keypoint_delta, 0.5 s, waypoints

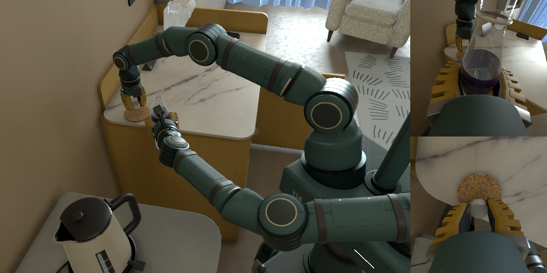R -262 798 995, 1 100 0, 86 -1 50, 27. L -137 699 790, -28 25 93, 96 0 29, 51. Camera 849, 0 70 72, 100 0 0

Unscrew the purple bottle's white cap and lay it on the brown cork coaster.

R501529504516499512479500491 L500499499492500498510500504
